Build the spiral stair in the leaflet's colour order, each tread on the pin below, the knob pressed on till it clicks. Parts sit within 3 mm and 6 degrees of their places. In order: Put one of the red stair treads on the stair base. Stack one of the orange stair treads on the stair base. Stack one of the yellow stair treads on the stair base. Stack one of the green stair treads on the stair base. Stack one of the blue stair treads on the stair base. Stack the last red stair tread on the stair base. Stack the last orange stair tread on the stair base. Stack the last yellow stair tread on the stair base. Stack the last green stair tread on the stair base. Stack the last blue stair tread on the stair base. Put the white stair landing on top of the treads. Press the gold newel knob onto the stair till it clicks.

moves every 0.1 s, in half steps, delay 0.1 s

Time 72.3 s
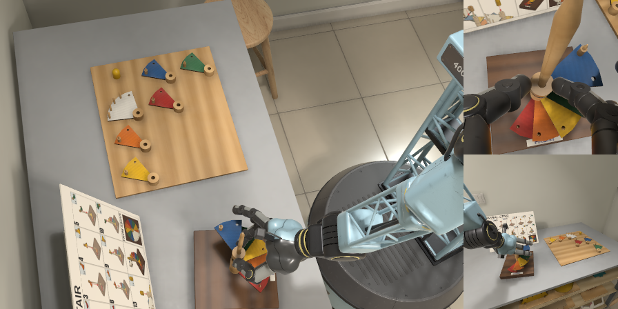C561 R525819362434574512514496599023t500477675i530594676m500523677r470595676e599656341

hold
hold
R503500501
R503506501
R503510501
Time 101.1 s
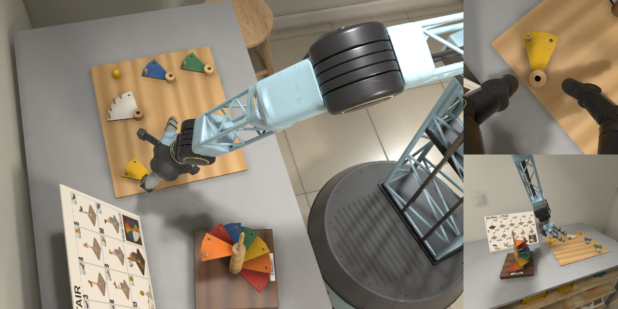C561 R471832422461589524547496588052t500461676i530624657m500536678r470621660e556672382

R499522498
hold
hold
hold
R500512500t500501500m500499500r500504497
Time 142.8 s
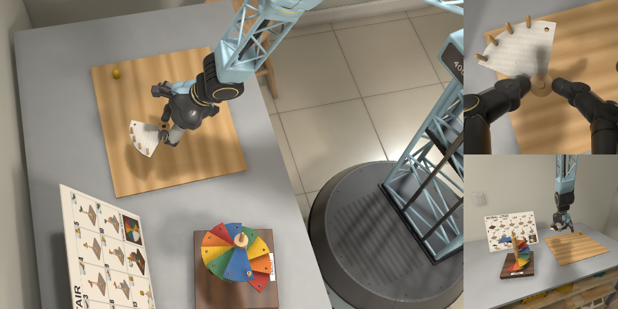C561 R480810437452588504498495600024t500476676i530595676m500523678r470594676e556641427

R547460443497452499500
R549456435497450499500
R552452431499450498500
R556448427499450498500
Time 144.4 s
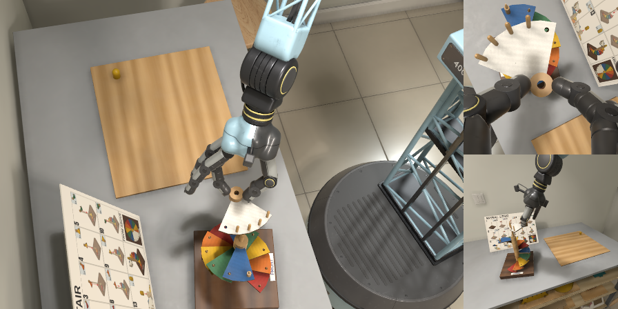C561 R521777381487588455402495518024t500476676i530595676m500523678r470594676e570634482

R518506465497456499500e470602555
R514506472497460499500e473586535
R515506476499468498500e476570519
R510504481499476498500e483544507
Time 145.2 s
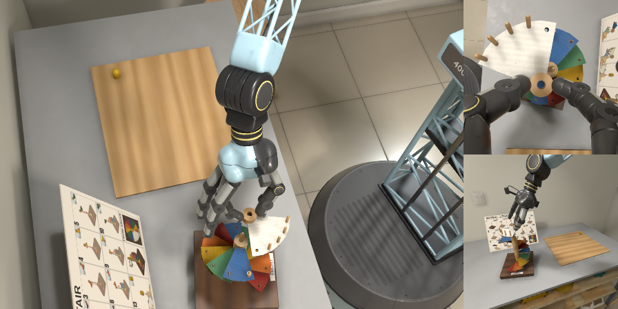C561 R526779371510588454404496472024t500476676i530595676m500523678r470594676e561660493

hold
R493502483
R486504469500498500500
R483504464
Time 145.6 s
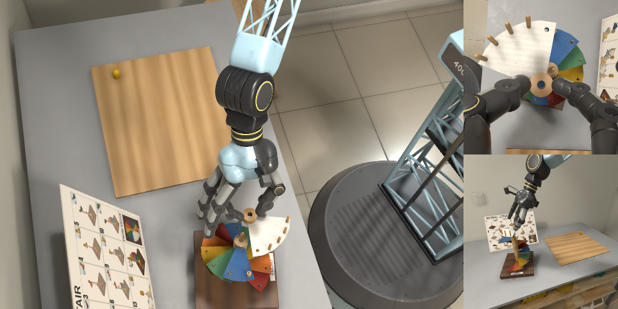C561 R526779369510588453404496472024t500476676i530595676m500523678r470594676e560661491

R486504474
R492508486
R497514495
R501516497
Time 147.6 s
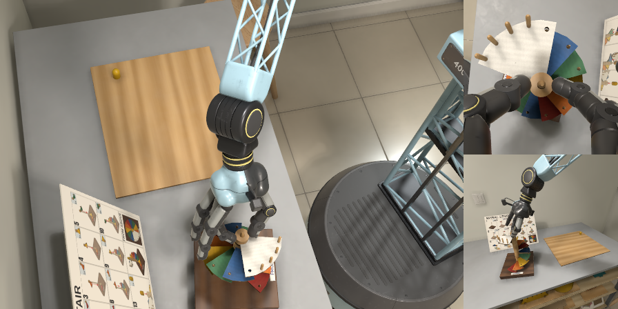C561 R523791364510588453404496471024t500476675i530595676m500523678r470594676e554668486

R501510502
R498508501
hold
R500500500
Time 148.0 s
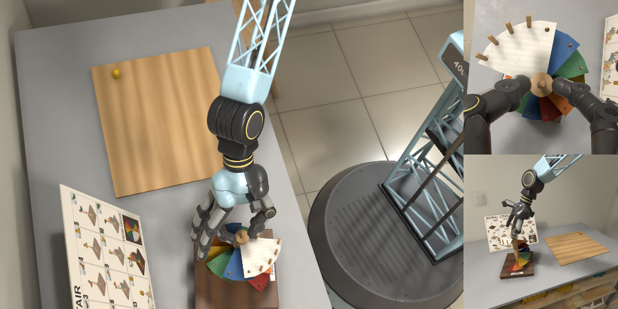C561 R523793364510588453404496472024t500476675i530595676m500523678r470594676e554669485

hold
hold
hold
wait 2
R499498503t500508498m500487496
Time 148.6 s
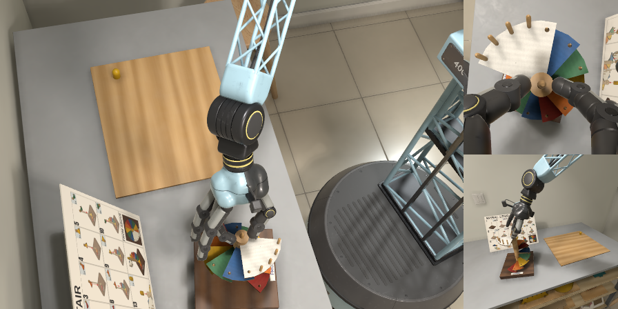C561 R523793364510588453404496472024t500476675i530595676m500523678r470594676e554669485

Rt500501500m500498500
Rt500499500m500501500
R500496500
Rt500499499m500500499
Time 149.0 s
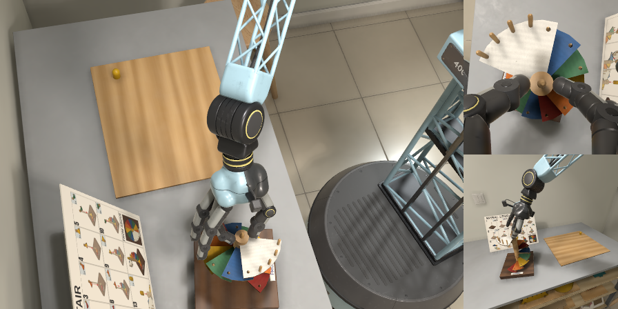C561 R523792364510588453404496472028t500475676i530595676m500525678r470594676e554668485

R500494500m500501500
R499482510t500495500i500502499m500504500r500502499
R495468521t500491500i500514492m500508500r500514493
R486452542500504500500i500517491m500506500r500520489
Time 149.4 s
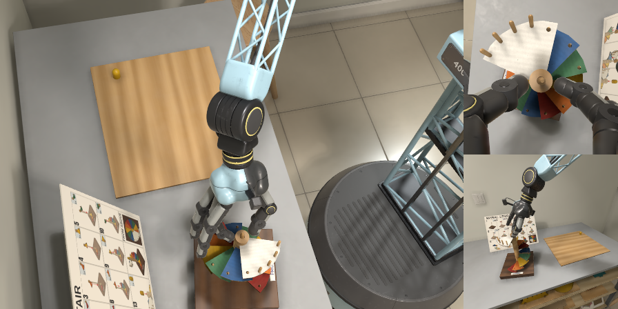C561 R523789366510588453404496472035t500471676i530599674m500529678r470598674e556666488

R477450562500508500500i500516490r500517490e537474555
R460470585500518500500i500514490r500515490e540488567
R449500600499524498500i500513490r500512491
R440526607499530498500i500509493
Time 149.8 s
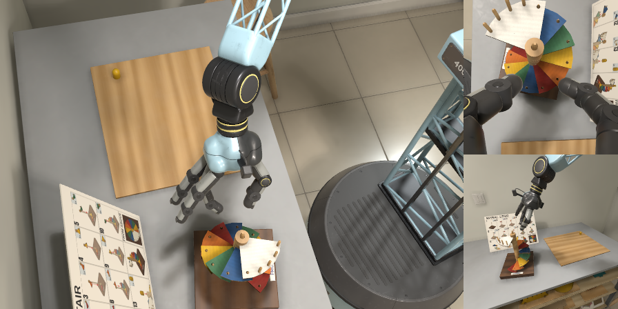C561 R517782380505588453402495481044t500465675i530617663m500532678r470619662e562662496

R439536606499530498500i500505496r500503497e529512550
R440538603500532500500r500502498e526514545
R440538603500532500500r500503497e524516540
R437538602501532502500i500501499e522516536
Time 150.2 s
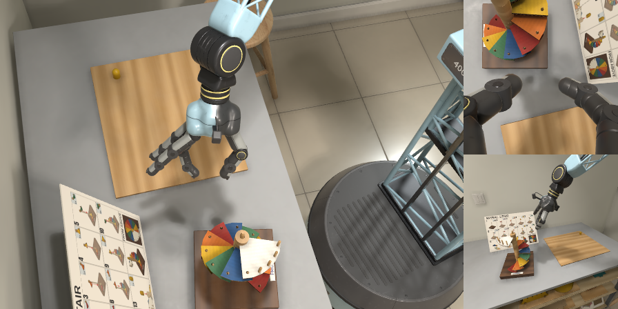C561 R502790404494588452400497506044t500465675i530624657m500532678r470622660e569666510

R438538604503530501500r500504496e521516534
R440538603501532502500
R440538603500532500500r500504496
R439538601500534500500r500503497e510518519
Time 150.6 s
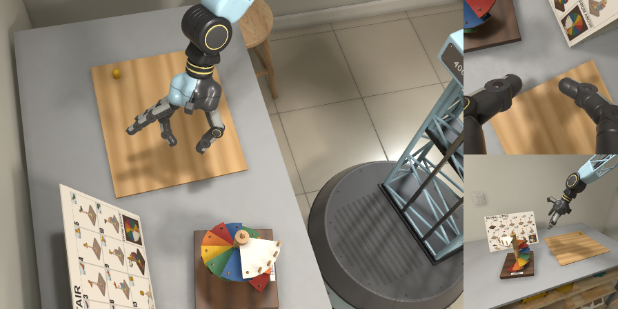C561 R491797423485588454403497525044t500465675i530625657m500532678r470622660e572669515

R437538602501536502500e509518516
R441540602501538502500e506512511
R441538602501540502500e499508503
R440538600503542501500r500503497e492504493
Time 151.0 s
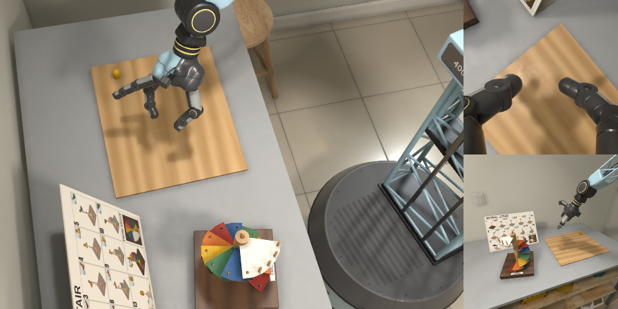C561 R478805445474588459413497549044t500465675i530625657m500532678r470621660e575674519

R440538600503544501500e489502488
R439538598501546502500
R439538598501546502500r500503497
R439540598503546501500
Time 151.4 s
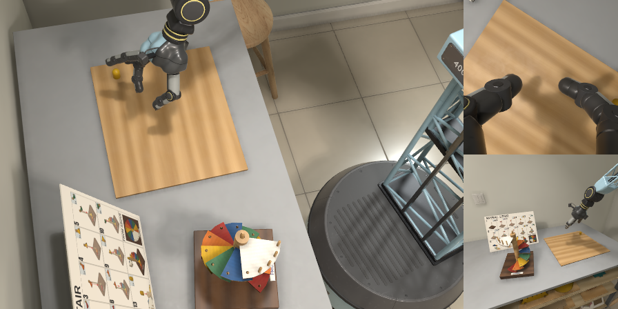C561 R464814469462588470435498576044t500465675i530625657m500532678r470620661e572678517

R438540599503546501500r500503497
R438538599503546501500r500503497e467520463
R439538598503546501500r500503497
R443538592504544503500r500503497
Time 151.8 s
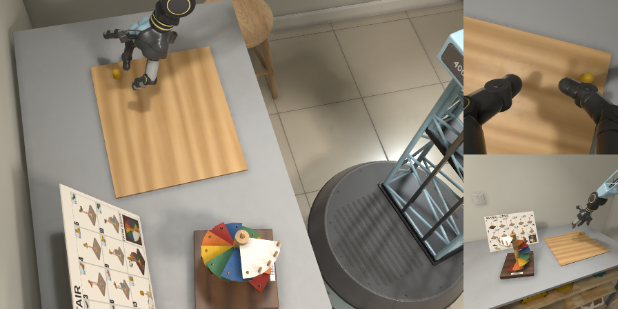C561 R451823490455588484463498593044t500465675i530625657m500532678r470617663e566684512

R444538582502540504500r500503497
R456540567503532501500
R468544551503524501500r500505496
R481542524r500506495
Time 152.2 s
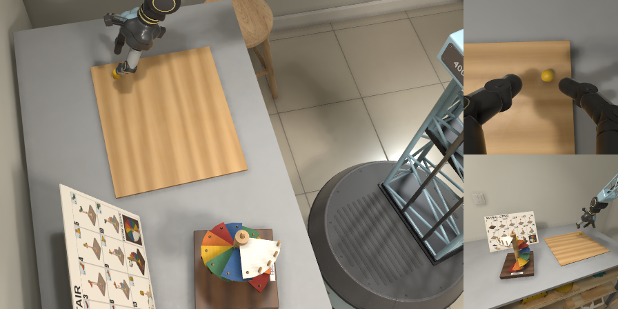C561 R442831505453588495485498599044t500465675i530625657m500532678r470616665e560693506

R494536506
R501522497r500505496
Rr500505496
Rr500505496
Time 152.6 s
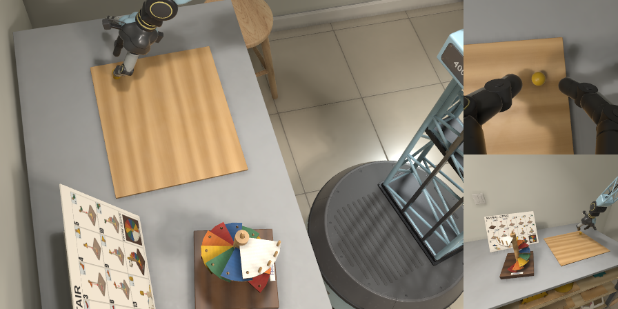C561 R441836506452588496487497599044t500465675i530625657m500532678r470620661e559697504

R501500497500502500500r500503497
hold
hold
R493508499t500501501m500498500
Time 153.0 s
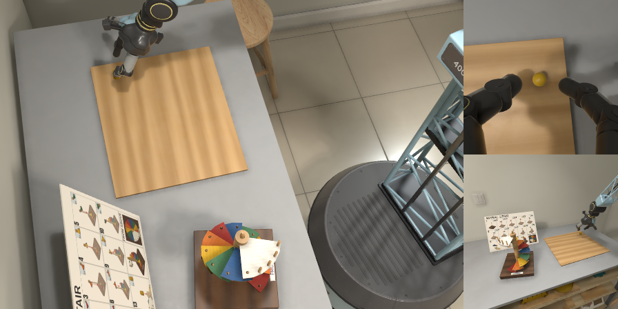C561 R441836506452588497487497599044t500465675i530625657m500532678r470624657e559697503

R488518499t500504500m500495500
R491530500m500495500
R496532500t500505500m500495500
R500530500t500505500m500495500
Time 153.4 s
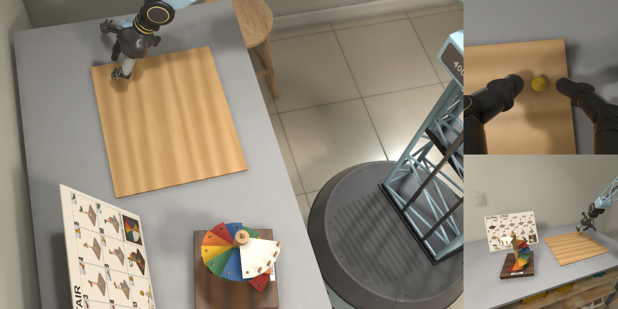C561 R439841506452588497487497599036t500469676i530625657m500527678r470624657e558703502

R502526499t500505500m500495500e504526503
R500518500t500505500m500495500
R500512500t500505500m500495500
R500506500t500504500m500495500
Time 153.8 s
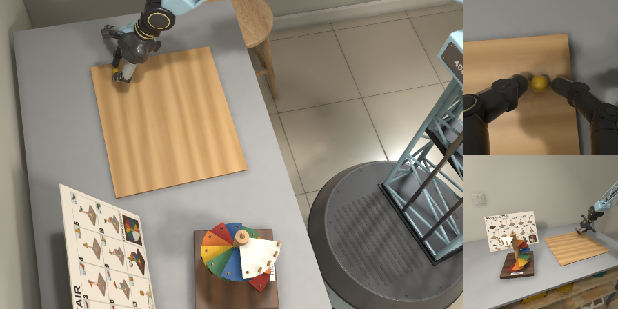C561 R439845506452588497487497599025t500474676i530625657m500522678r470624657e558707503

Rt500504500m500495500
Rt500504500m500495500
Rt500501500m500499500
Rt500506498i500497503m500489496r500497502
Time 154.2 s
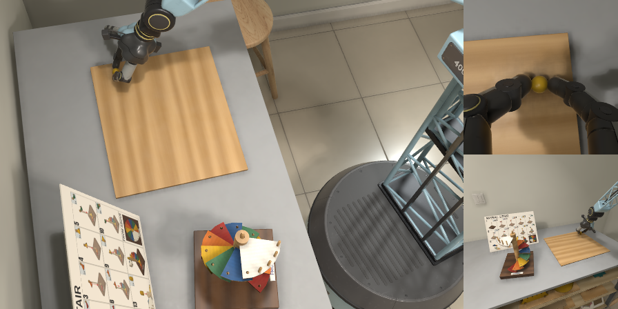C561 R439846506452588497487497599018t500477676i530625657m500518679r470624657e558708503

Rt500513495i500494505m500479491r500493506
R500496500t500518492i500493506m500472486r500492506
R499478498t500518492i500492506r500492506
R501456497500498500500t500519492i500492506m500472486r500492506
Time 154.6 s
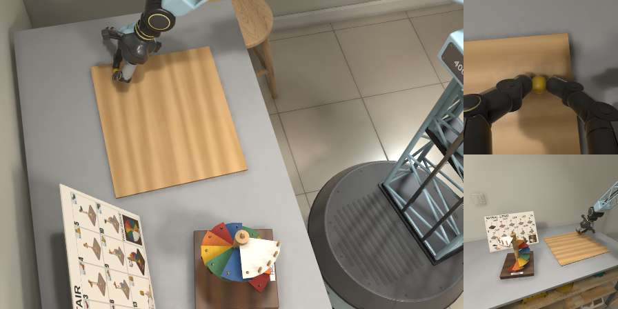C561 R439845506452588497487497599014t500479675i530617663m500515677r470616664e558707503

R507432487t500520492i500492506m500470485r500492505
R518422470500494500500i500492505r500492505
R531420440500490500500i500492505r500492505
R548432415500486500500i500492505r500492505
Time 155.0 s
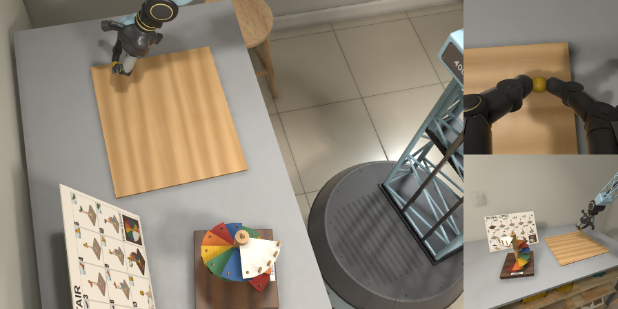C561 R442830500451587495484496599013t500479675i530607670m500515678r470606670e559689502

R553442401499484498500i500492505r500492504
R557450395501482497500i500492504r500491504
R558454396501482497500
R559454394499482498500i500496502r500496502
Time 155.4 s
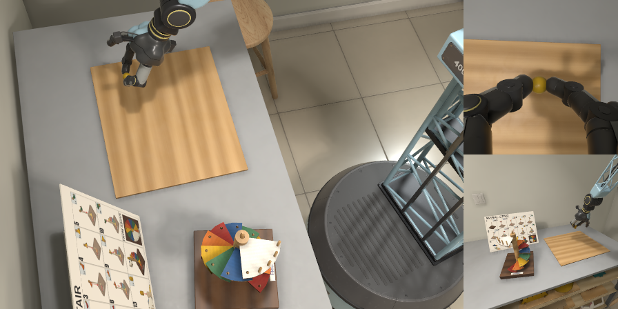C561 R454819479452587490472496596013t500479675i530598675m500515678r470596675e558668493

R559454394499486498500i500497501
R560456395499490498500
R557456390
R558456392499500498500
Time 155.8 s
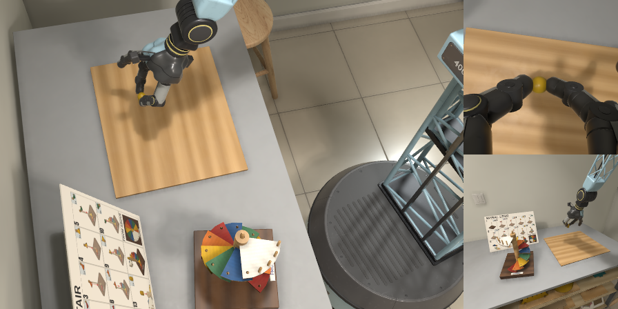C561 R466809458453587486466496594013t500479675i530595676m500515678r470595676e558650478

R558456392501504497500
R558458392501506497500
R556458393501506497500
R556458397499508498500e523442387
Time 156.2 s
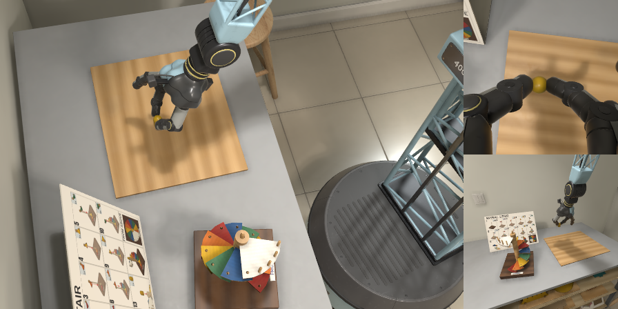C561 R478800436453587488469497595013t500479675i530595676m500515678r470595676e560635452

R554458398500508500500e530446395
R554458398502508499500e535450404
R555456395502508499500e538452409
R557456395501508497500e543452411
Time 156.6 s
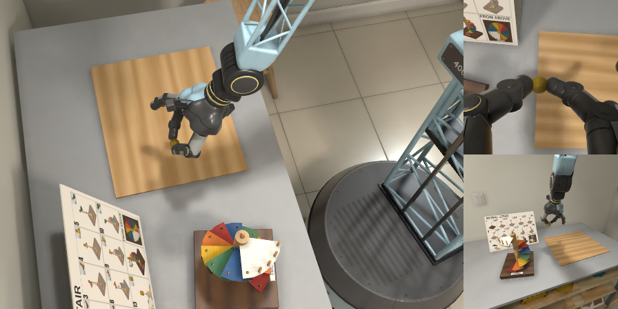C561 R488792418452587491474496597013t500479675i530595676m500515678r470595676e564627437

R559456394499508498500e545456415
R556458393500508500500e549460419
R557458395500508500500e551464422
R556462397502506499500e552466427
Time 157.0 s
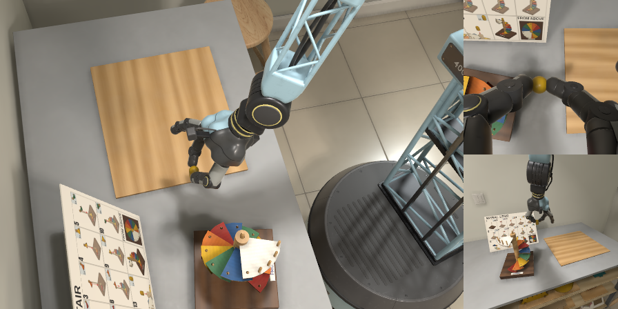C561 R501782393452587493481497598013t500479675i530595676m500515678r470595676e577616416

R555466400502506499500e548472433
R554476405e545480435
R548488415
R543500427
